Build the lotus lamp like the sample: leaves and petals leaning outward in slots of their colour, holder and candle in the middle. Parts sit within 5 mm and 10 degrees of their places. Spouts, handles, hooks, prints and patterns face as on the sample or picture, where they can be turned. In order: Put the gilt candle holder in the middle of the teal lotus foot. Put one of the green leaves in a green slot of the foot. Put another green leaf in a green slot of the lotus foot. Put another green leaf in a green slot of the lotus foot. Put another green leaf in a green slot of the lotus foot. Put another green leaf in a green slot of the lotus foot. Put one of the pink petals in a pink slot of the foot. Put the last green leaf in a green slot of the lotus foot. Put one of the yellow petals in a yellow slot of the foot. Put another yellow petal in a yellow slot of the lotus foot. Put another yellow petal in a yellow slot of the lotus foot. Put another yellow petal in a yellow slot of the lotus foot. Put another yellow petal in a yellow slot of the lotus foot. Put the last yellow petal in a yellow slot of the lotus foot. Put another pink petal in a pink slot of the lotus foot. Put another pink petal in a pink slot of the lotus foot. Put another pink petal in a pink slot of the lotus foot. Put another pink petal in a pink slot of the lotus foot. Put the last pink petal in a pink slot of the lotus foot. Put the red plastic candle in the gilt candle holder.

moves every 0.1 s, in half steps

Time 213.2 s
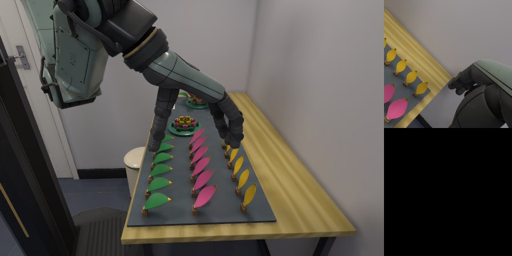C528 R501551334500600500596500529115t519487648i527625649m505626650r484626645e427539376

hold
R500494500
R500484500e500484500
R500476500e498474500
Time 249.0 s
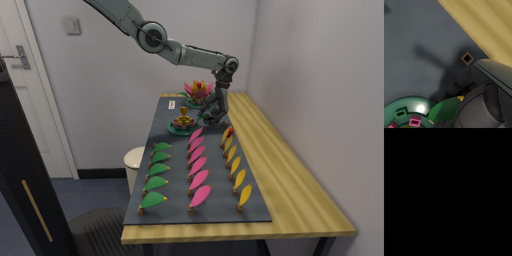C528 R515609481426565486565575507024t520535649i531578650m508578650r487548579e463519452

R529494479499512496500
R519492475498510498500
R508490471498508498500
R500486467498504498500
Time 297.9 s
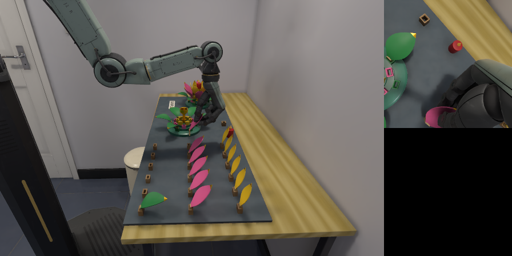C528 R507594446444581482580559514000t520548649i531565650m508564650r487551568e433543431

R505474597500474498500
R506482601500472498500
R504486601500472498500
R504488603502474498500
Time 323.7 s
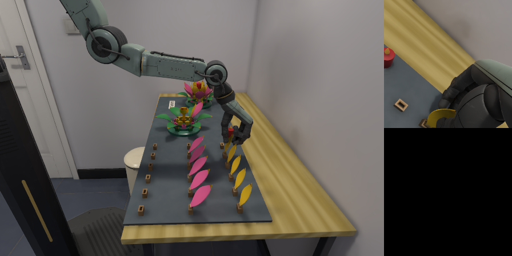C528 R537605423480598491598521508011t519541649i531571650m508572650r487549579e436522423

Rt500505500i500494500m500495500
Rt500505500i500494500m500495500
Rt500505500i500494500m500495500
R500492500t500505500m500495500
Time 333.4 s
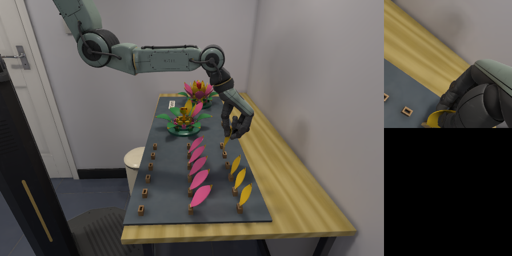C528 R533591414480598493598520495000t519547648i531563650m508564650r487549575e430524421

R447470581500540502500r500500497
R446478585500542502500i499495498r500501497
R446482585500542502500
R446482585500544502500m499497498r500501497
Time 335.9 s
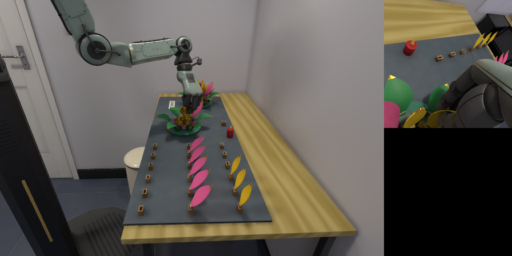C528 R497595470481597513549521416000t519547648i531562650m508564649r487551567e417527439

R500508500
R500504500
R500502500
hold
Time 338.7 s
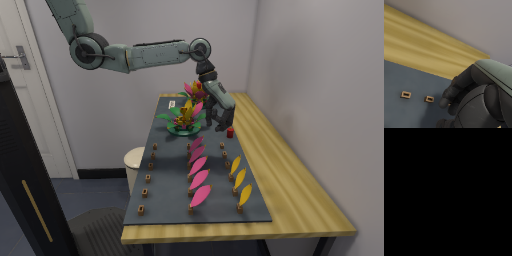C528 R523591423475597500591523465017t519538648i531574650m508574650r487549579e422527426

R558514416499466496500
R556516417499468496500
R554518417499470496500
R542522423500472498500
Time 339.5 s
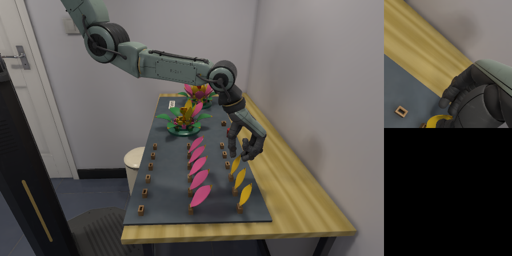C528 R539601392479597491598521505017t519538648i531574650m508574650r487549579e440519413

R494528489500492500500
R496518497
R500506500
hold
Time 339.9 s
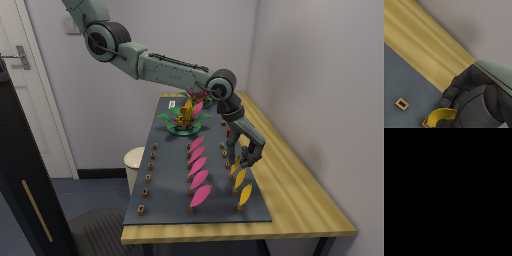C528 R538605390480597490597521508017t519538648i531574650m508574650r487549579e441518411

hold
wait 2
Rt500502500i500496500m500497500
Rt500504500i500495500m500495500
Rt500504500i500494500
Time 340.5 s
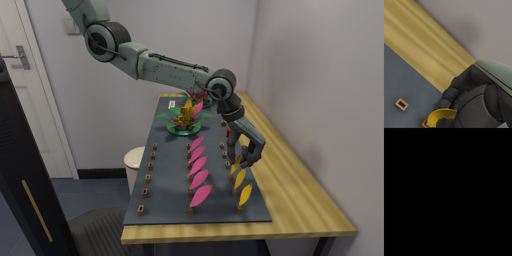C528 R538605390480597490597521508012t519540648i531571650m508571650r487549579e441518411

Rt500504500i500494500m500495500
Rt500504500i500494500m500495500
Rt500504500i500494500m500495500
Rt500504500m500495500
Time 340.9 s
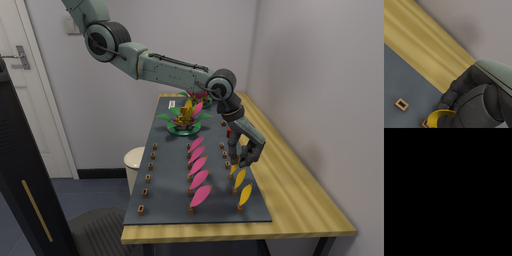C528 R538605390480597490597521508001t519545649i531564651m508565650r487549579e441518411

Rt500504500
Rt500502499i500497499m500500499
Rt501505498i499496498m500499498r500500498
Rt501507497i499495498m500497498r500500496
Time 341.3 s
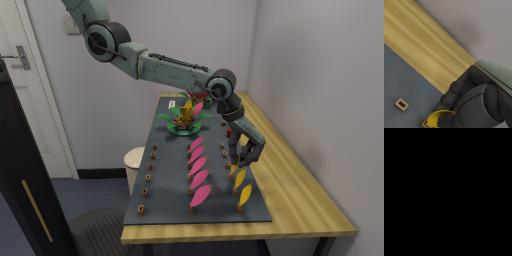C528 R538605390480597490597521508000t519546648i531562650m508564649r487549579e441518411

hold
R500490500r500500497
R500472500r500500497
R497458504r500500497
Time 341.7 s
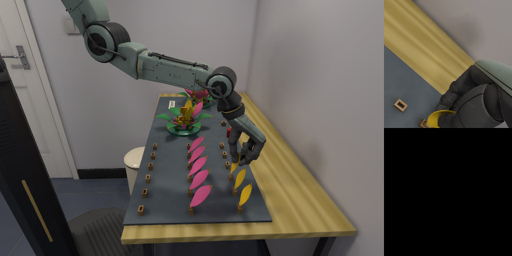C528 R538602390480597490597521508000t519546648i531562650m508563649r487549574e440519412

R494452509500496500500r500501497
R487454526502486498500r500501497
R477460553502474498500
R465468574502464498500r500501497
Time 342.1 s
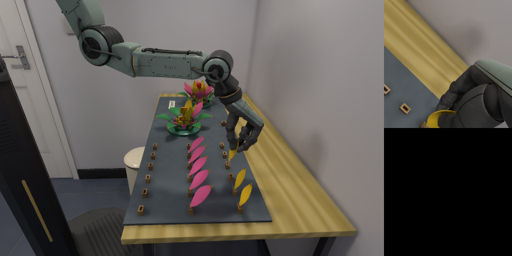C528 R535592396483598489596519518000t519546648i531562650m508563649r487550571e434522414

R458476585502458498500
R457482591504456499500
R457488591504456499500r500501499
R455490589506454499500
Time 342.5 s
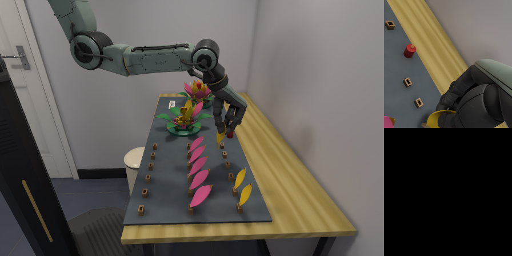C528 R527588415489598485586517548000t519546648i531562650m508563649r487551568e425526419

R452490588506454499500
R448490585506454501500
R444490585504454501500
R441492582504452503500
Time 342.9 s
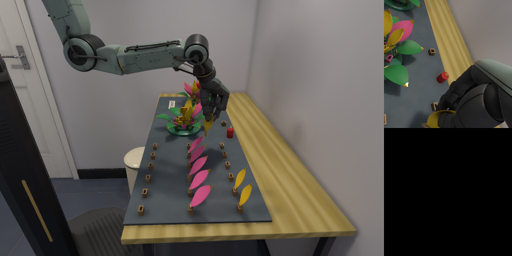C528 R516585434495599485564515575000t519546648i531562650m508563649r487551568e417528423

R437494577503452505500
R436492575503454505500
R434492574503454505500
R436494575501454504500
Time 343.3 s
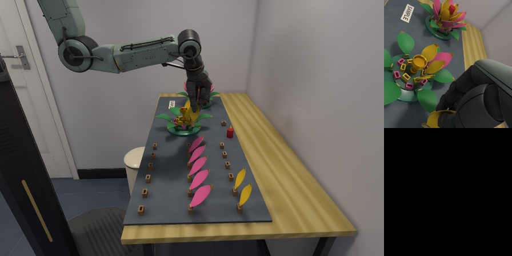C528 R502583450498599485534515593000t519546648i531562650m508563649r487551568e412529425

R435496577501452504500
R435498577501452504500
R437498577501454504500
R441500580502454502500
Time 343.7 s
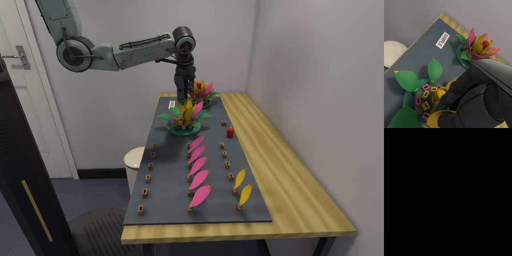C528 R488582467502599484499516599000t519546648i531562650m508563649r487551568e409529428

R444502583500452502500
R455506581500452500500
R476510577501452496500
R497516567502456492500
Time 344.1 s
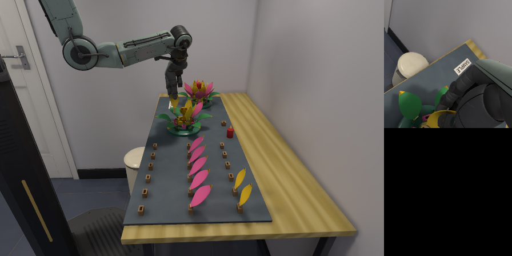C528 R479583484510598485464518592000t519546648i531562650m508563649r487551568e411529432

R515522548500466492500
R521528529502478492500
R516528513501488494500
R507524506
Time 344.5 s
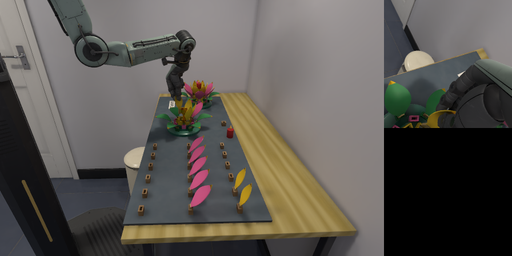C528 R483589491518598487449521583000t519546648i531562650m508563649r487551568e417527436

hold
hold
hold
hold
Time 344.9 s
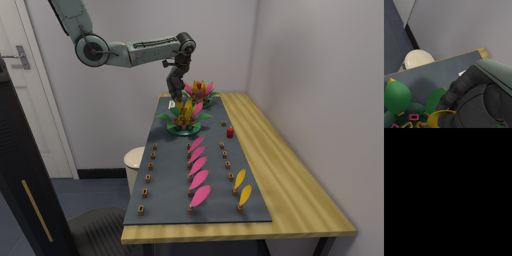C528 R483590492518597487449521583000t519546648i531562650m508563649r487551568e417527436

R500506500500500498500
R500512500498502498500
R500514502
R500514502
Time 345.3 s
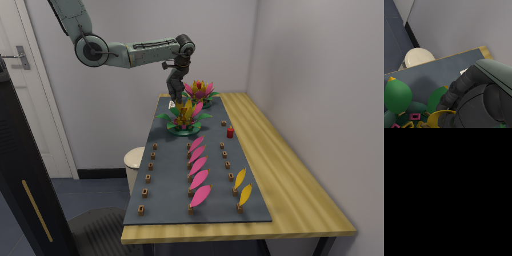C528 R483593492519597486450522584000t519546648i531562650m508563649r487551568e417527436

R500514500
R500514498
R500512500
R500510500
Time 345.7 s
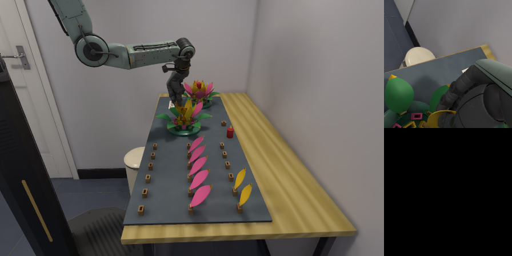C528 R483596492519597486450522584000t519546648i531562650m508563649r487551568e417527436

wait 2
R500500500
hold
Rt501505499i499497499m500499500
R500500502t500502500i500499500
Rt500499500i500501500m500500499
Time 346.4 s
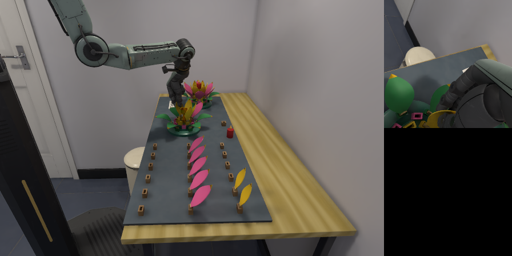C528 R483596492519597486450522584000t519546648i531562650m508563650r487551568e417527436

Rm500501500
Ri500501500m500501500
Rt500499500i500501500m500502500
Rt500497500i500503500m500503500
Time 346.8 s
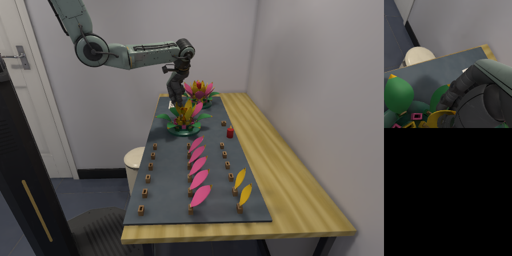C528 R483596492519597486450522584000t519545648i531564650m508565649r487551568e417527436

Rt500493500i500509500m500508500r500499503
R500494502t500493500i500511500m500508500r500499506
R497476504498500500500t500496500i500508500r500499506
R496458501496502499500r500499507
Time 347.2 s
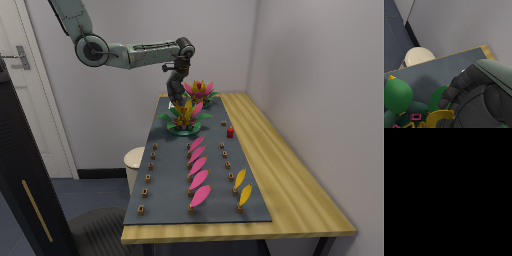C528 R483594492519597486450522584017t519538648i531574650m508573649r487550573e417527436

R498448498498508502500r500499506
R504444489499516504500r500499504
R514452470499524504500r500499502
R524464452499530504500
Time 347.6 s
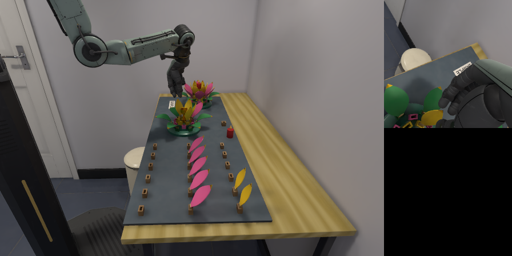C528 R484582489516597483459522589017t519538648i531575650m508574649r487549579e416528435

R538478432499538506500
R547490418499544506500
R551500410499546506500
R551506410499546506500
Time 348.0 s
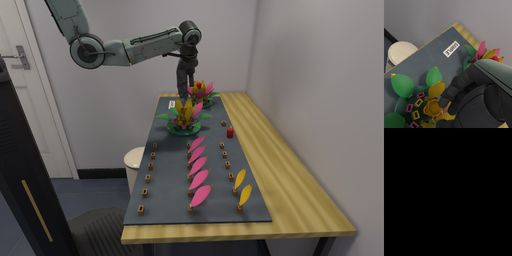C528 R493580472505598480488521597017t519538648i531575650m508574649r487548579e417528431

R551510410499546506500
R551512410499544506500
R549514410499544506500
R551514408499546504500
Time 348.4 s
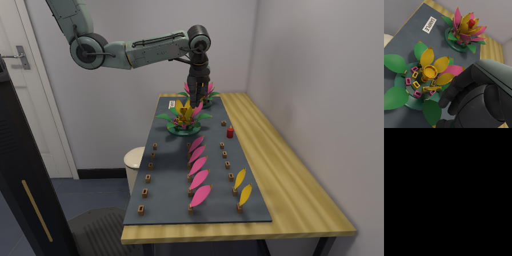C528 R503582452493598480520521596017t519538648i531575650m508574649r487548579e421527427

R549516408501546504500
R549516410501544504500
R549516410501544504500
R549518408501544504500
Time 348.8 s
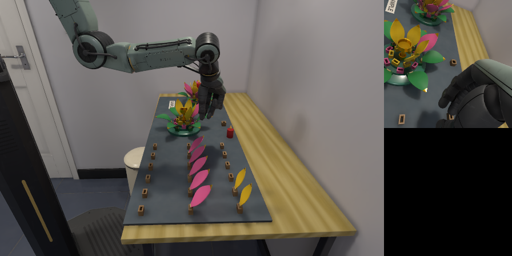C528 R514585432483598487551520584017t519538648i531575650m508574649r487548579e427525421

R549518408502546502500
R549516408502546502500
R547516408504544503500
R547516408504544503500
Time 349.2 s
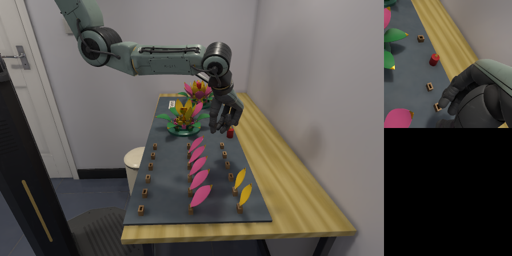C528 R524589412476597497576521562017t519538648i531575650m508574649r487548579e435522414

R547518408504546501500
R547518408504546501500
R545518407504544501500
R543520409502544500500
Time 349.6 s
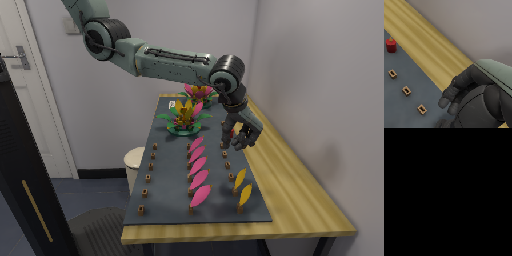C528 R534593393475596510592521534017t519538648i531575650m508574649r487548579e444515404

R534524413502542500500
R523528425502536498500
R510532441502526498500
R500536459500518500500
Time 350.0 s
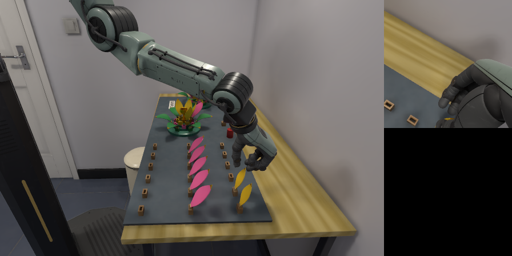C528 R539599376478596519597521509017t519538648i531575650m508574649r487548579e451508395

R496534479498510500500
R498528491
R498518498
hold
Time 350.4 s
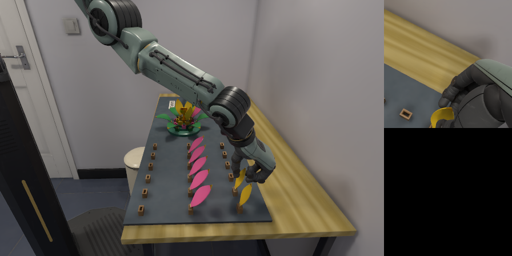C528 R539605373479596520598521504017t519538648i531575650m508574649r487548579e454505392

hold
hold
hold
R500500502
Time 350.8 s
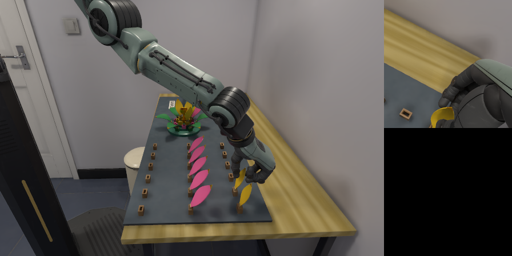C528 R539605373479596520598521504017t519538648i531575650m508574649r487548579e454505392

hold
R500500502
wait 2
Rt500499501i499499500
Rt500503501i499495500m500497501
Rt500505500i500494500m500496501
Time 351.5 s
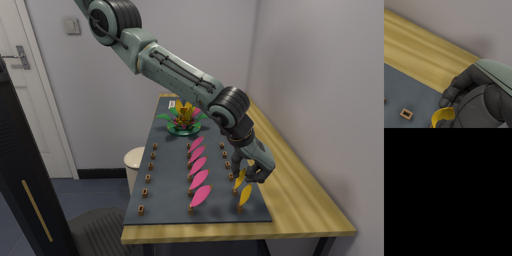C528 R539605373479596520598521504016t519537649i531573650m508573650r487548579e454505393

Rt500507500i500494500m500495500
Rt500506500i500494500m500494500
Rt500505500i500494500m500494500
Rt500506500i500494500m500495500
